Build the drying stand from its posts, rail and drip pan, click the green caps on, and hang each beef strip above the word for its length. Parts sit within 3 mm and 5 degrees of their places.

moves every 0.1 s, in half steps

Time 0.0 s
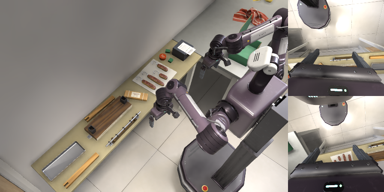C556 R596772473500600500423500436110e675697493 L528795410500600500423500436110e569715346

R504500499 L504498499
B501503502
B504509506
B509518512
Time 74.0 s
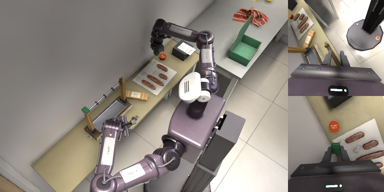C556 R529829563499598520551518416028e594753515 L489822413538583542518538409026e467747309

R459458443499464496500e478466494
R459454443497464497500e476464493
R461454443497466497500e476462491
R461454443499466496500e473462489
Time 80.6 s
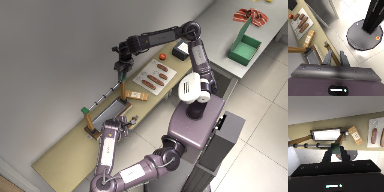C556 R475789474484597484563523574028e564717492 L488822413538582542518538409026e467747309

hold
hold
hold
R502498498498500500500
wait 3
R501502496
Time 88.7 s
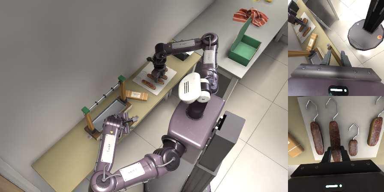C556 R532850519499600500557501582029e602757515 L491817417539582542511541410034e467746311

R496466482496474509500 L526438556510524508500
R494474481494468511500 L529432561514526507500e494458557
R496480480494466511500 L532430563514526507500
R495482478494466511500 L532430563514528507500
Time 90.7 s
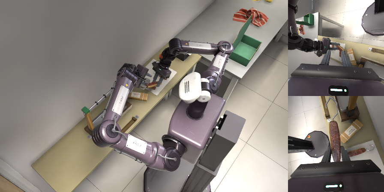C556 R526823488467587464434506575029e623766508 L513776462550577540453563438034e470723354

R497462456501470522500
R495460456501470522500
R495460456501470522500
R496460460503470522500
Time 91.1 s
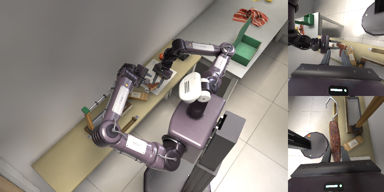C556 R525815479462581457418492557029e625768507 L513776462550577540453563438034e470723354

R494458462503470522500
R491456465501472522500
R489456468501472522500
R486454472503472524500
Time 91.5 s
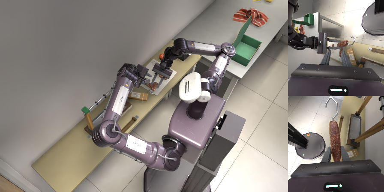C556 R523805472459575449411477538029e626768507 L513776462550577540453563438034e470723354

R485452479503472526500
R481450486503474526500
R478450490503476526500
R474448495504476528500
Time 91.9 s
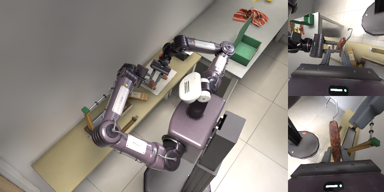C556 R518795470455568443411458519029e624766508 L513776462550577540453563438034e470723354

R475450499503476526500
R482460500504482520500
R487472499503488516500
R493482497
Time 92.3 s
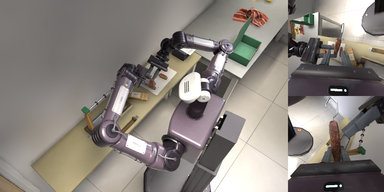C556 R514787471453563439417445507029e622764509 L513776462550577540453563438034e470723354

R499492496500498502500
hold
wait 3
L499498494
hold
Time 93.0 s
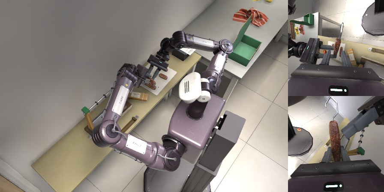C556 R514787471453564439417445507029e621763509 L513776462550577540453563438034e470723354

L501498494
hold
hold
hold
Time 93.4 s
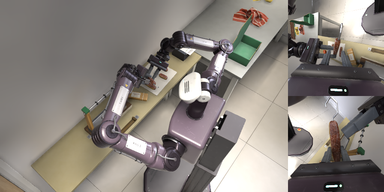C556 R514787470453564439417445507029e621763509 L513776462550577540453563438034e470723353

L509510502506502499500
L516520507510504498500
L518524508
L518522508502502500497
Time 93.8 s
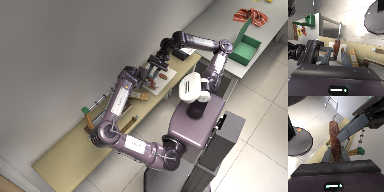C556 R514787470453564439417445507029e621763509 L516780464552574542452566442034e468726355

L519522510
L516520509
L509512504
hold
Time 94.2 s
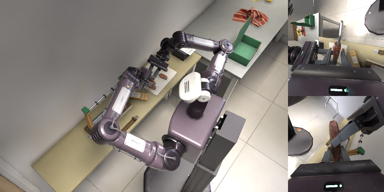C556 R514787471453563439417445507029e621763509 L518784466552574542452566442031e468727358

L501500496502500500497
hold
L502498498500500500497
hold
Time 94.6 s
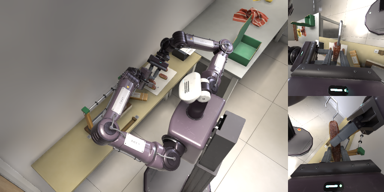C556 R514787470453564439417445506029e621763509 L518784466552574542452566443025e468727358

L502498498500500500497
hold
L499498496500500500497
hold
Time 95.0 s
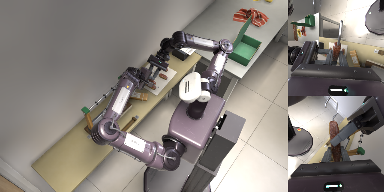C556 R514787470453564439417445507029e621763509 L518784466552574542452566442019e468727358

L501498496500500500497
hold
L502500498500500500497
hold
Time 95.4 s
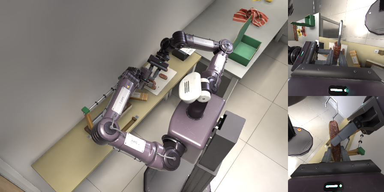C556 R514787471453564439417445507029e621763509 L518784466552574542452566442016e468727358

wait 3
R501498496500500502517
hold
L501498496
hold
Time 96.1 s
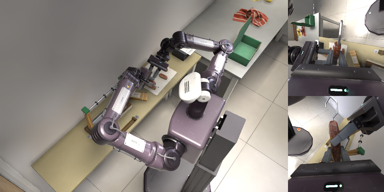C556 R514787470453563439417445506029e621764509 L518784466552574542452566442016e468727358

hold
R500498498
R508490507
R518476519
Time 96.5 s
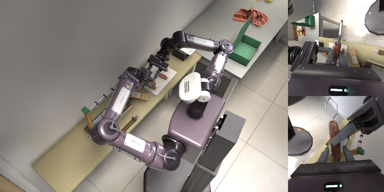C556 R514786471453563439417444506046e622764509 L518784466552574542452566442016e468727358

R523472530499504494500 L499498496500498500500
R520480537497512486500 L497498495500494500500
R513492534496518480503 L490502492498488498500
R503506526497522476500 L483506487495482497500
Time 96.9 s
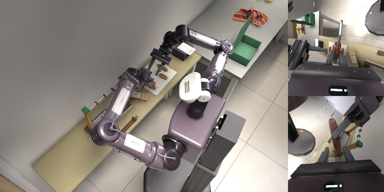C556 R518782479454566441413452515046e622763509 L517784465550574544455566439016e467727357

R498516521497524474500 L478508482493476495500
R498518519496524472500 L473510481491468496500
R500520520497524474503 L472512482491464496500
R500522520497526476500 L472512482491466496500
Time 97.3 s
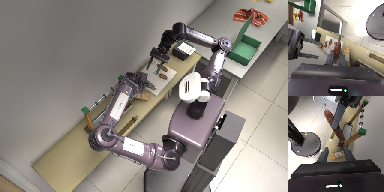C556 R518786484457573447410471532049e618760510 L511787462542576550473563427016e466729351

R500524520497528476500 L471514480491466496500
R498526521497528476500 L469512480491464496500
R498528519499528478500 L469512478491464494500
R500528518499528478500 L469512478492464493500
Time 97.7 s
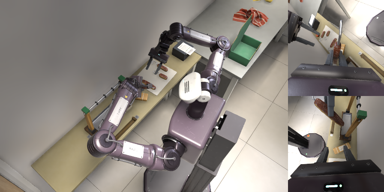C556 R517792490460579454415488552049e616759511 L504790458531578554497558418016e465730346

R502528518499528478500 L471514478494466493500
R500530518500530480500 L469514480494466493500
R500530518500530480500 L469512480494464493500
R502530518500530480500 L469512478496464493500
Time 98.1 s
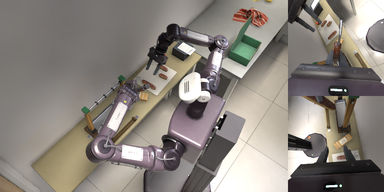C556 R517799494465585461428501569049e614758512 L497793454520579558522553418016e464732341

R501530516500530482500 L469512478498464492500e499504478
R499530516500530482500 L469514478498464492500
R499530516500530482500 L471512478500464492500
R501532516500530482500e484488503 L471512480502464491500
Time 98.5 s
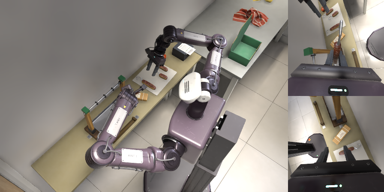C556 R517806499470590469447511584049e611757513 L490796450509579561547550428016e464733336

R501532516502530481500 L469512480502464491500
R501530516502532481500 L469512478502464491500
R502524510501524485500 L478508482501474494500
R503510503501512494500 L490502490501488496500
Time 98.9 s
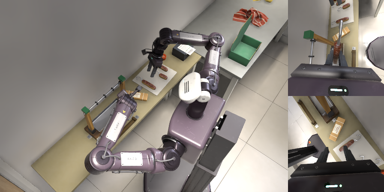C556 R517813502476594475468517593049e607755513 L484799446498578563567548443016e463736332

hold
hold
hold
hold
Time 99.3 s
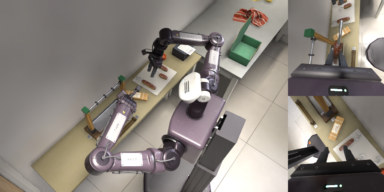C556 R518813503476594476470517594049e608755513 L484799446498578563568547444016e463736331

R501514504501512494500 L488504490502484498500
R502528510501526485500e482484502 L475510481503470493500
R503534512503532483500e478484503 L469512478504464491500
R501532512505534485500e476488503 L469512478506464491500
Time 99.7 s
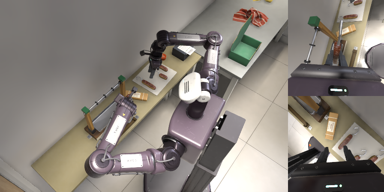C556 R518820505481596481490518598049e605753514 L478801443488577563581545461016e463737329

R502534510505534485500 L471512478506464491500
R504532509503532487500 L471512478506464491500
R504532507503532487500 L469510478509466492500
R506532507506534489500 L471512478509466492500e499508488
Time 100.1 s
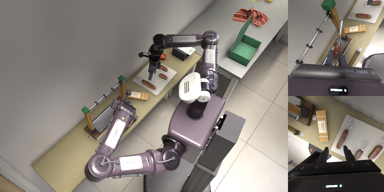C556 R518827508488598487517515597049e601753514 L471804439477574563591540487016e463740326

R505532505508534488500 L469512478510466490500e502506489
R505532503508534488500 L469510478510466492500
R505532503508532488500 L468510476512466491500
R505534503508532490500 L470512476512466491500
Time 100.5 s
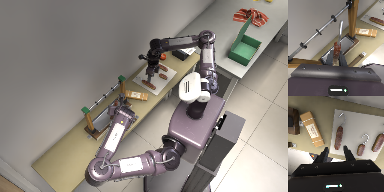C556 R519835509495600495542507590049e596753515 L464807434466571561593533514016e463742323

R504534501506530491500 L471512478512466491500
R504534501506528491500 L471512478514468491500
R505538503505520493500 L469510478517468492500
R502536500503510497500 L471510478517468492500
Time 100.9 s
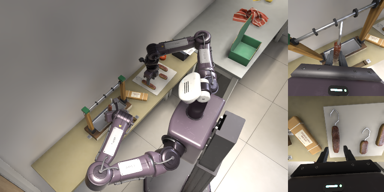C556 R520843510500600500558500581049e591754516 L457810430455567559588523541016e463745320

R502522498502504500500 L473510479517468492500
L473510479519468492500
R502500500 L471510478519470494500
L471510478519470494500e500512492
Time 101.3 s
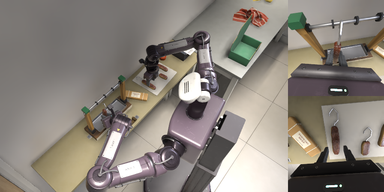C556 R520846510500600500559500581049e590755516 L450813426445562556577511563016e463750318

L469510480517470492500
L468508484517472494500
L467506499511480496500
L468504511505490497500
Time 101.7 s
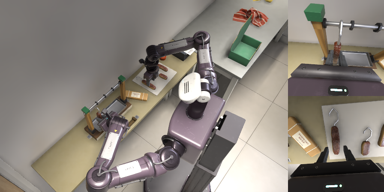C556 R520845510500600500559500581049e590755516 L443815424438559552565501576016e462752318

L480500510502496500500
hold
hold
hold
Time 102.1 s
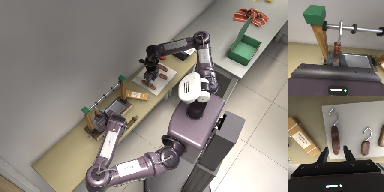C556 R520846510500600500559500581049e590755516 L441815425438559552564500577016e461752319

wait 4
L502498500
hold
hold
hold
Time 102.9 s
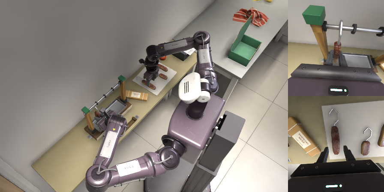C556 R520846510500600500559500581049e590755516 L441815425438559552564500577016e461752319

R503514497500502500500 L493496508502500502500
R503528497500504500500e488504501 L485496517
R502532498e490506502 L478498523502500502500
R500528500500500502497e488508501 L478502521
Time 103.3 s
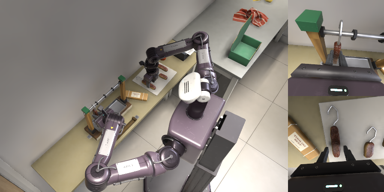C556 R520851510500600500560500580049e589756516 L437815430437557553564500577016e460752321

R502528500e490504500 L486510511
R502524498e490504500 L496518501
R502512498500500500497e494506501 L501522496
Re494504501 L502520498
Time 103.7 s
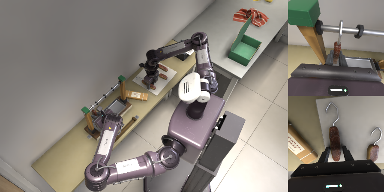C556 R520856510500600500560500580044e588757516 L436819430437557553564500577016e460754323

R502498498500500500497
hold
R502500498500500500497 L503500497
L502500498500500500516
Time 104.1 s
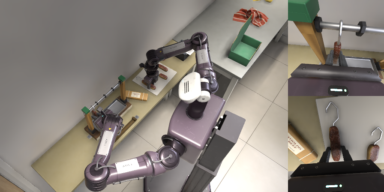C556 R520856510500600500560500580038e588757516 L436820431437557553564500577016e460754323

R502498498500500500497 L502500498
hold
R500498498500500500497
hold
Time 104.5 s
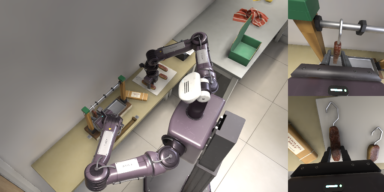C556 R520856510500600500560500580032e588757516 L436820430437557553564500577032e460754323

R502498500500500500497
hold
R502498498500500502497
hold
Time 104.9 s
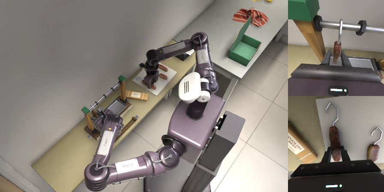C556 R520856510500600500560501580030e588757516 L436820431437557553564500577032e460754323

hold
hold
hold
R502476498500502500500 L516484486
R500454498500506498500 L535472474502500498503
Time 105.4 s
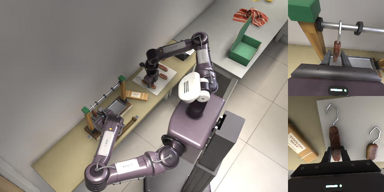C556 R520853510500600499561501579029e589757516 L438818429437557553564500577032e460754322

R498454492498516498500 L558474475509498494500
R497468486496526499500 L573482488516496488500e502494500
R495480485494532499500 L580496503521494481500e496496517
R493486487493534497500 L584506519524494477500e489504533
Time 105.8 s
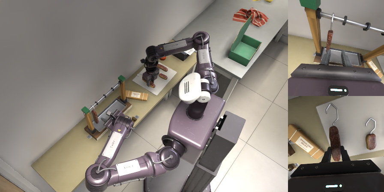C556 R519846507500600496576503565029e589756516 L454816428442557558561482578035e461753321

R493488487493536497500 L585514527526494476500e483510547
R495488485494536499500 L587514533528492476500e481512565
R496488482491534498500 L589514542528492476500e482518588
R496488482491534498500 L589518553526494476500e483528604
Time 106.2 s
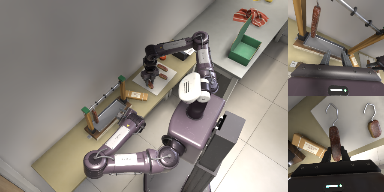C556 R517844504500599490590504542029e588756516 L473819436449554567551457574035e457755335

R495486485493536497500 L585520564524494477500e492538618
R495486485493536495500 L582520568522494477500e503550618
R494484483493534495500 L579522573520496477500e510552604
R496484480495534495500e491488498 L577520574518496478500e520554594
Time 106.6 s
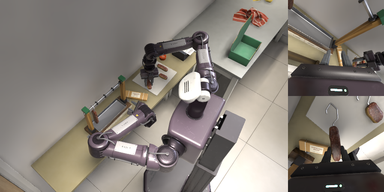C556 R516841501500599484599503516029e588756516 L490825452455552573539438568035e457766361

R496482480494534493500e487480499 L578514569519496475500e525550580
R496480482492534493500e491486498 L583508564521496475500e529544567
R496482482492536493500e496496499 L585498551521496473500e528544553
R496484482492536493500e496498501 L584486539520496471500e528542543
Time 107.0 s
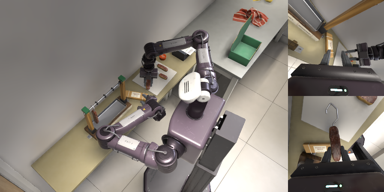C556 R515838498500598479599498489029e587753516 L508826466463548579522422558035e463779376

R496484482492534493500e494492499 L579478524520496471500e525544529
R496482482492534493500e493486497 L568474514519496473500e521536522
R496480480492534491500 L545484517512498481500e511488524
R496482482494534491500 L519498523508500490500
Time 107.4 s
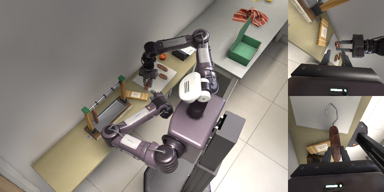C556 R514834494499596473593491464029e587751515 L520823471469545584507413549035e468786382

R497484484494534491500 L506502517
R498484482492534491500
R496482482492534491500
R496484480492534491500 L501496496500500500500
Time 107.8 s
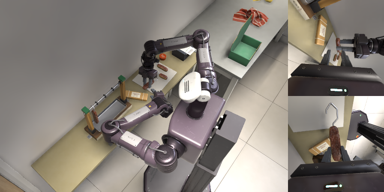C556 R513831491498595468579482442029e587752515 L520823473469544584506413548035e468780385

R496486480492534491500e500492498
R496488482494532489500e495484497
R496486482494532489500e493492497
R496488482492534490500e496502499
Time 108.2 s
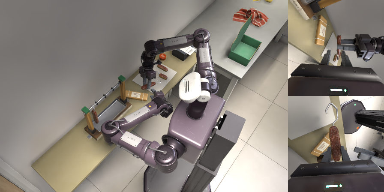C556 R512829487497593464560473425029e588750515 L520823473469544584506413548035e468781385

R496490482491534488500
R496494482491532488500
R496494482491532488500
R496494482493532487500
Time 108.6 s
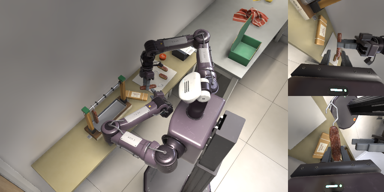C556 R511827484496591458536462415029e588751515 L520823473469544584506413548035e468781385

R496496480493532485500
R496496480491532486500
R496498482491532488500
R497498484493530487500
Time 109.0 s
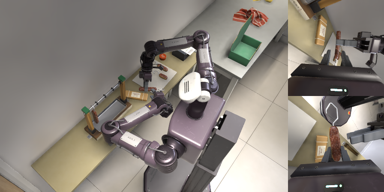C556 R510827481495589454510454412029e588753516 L520823473469544584506413548035e468781385

R497496486494524489500
R497498488494516493500
R498498492497508497500
hold
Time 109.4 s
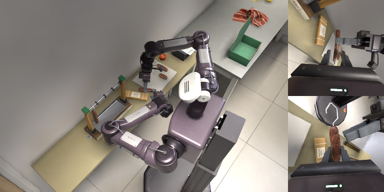C556 R509827479494587451499451413029e588754516 L520823473469544584506413548035e468781385

hold
hold
L499502506501498506500
L497504515501498512500
L495508524500500510500
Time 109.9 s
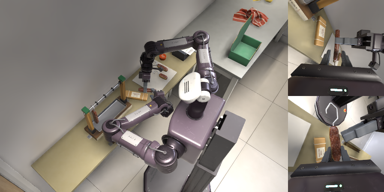C556 R509827479494587451499451413029e588754516 L519824475466543584510413548035e469780387

L491512526499500506497
L489512527
L490510522
L494506511
